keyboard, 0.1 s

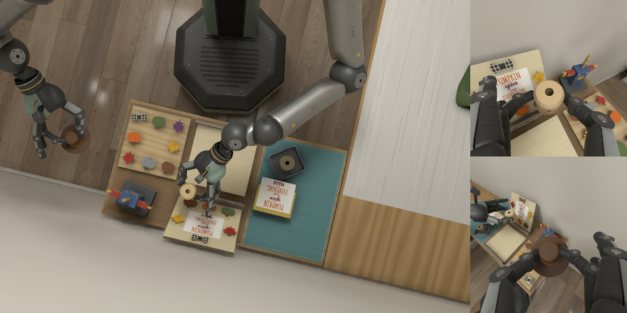R -401 1073 116, 32 68 -66, -90 -1 -44, 26, tips 0 -22 144, 23 78 145, 0 22 146, -23 78 145. L -120 1240 -21, -56 58 -60, -73 -1 68, 41, tips 0 30 144, 23 -87 141, 0 -28 146, -23 -79 145. Base. Camera 1454, 1 100 6, 100 -1 0

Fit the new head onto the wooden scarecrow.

R> x15 L> a23 r6 s3 e1 x15
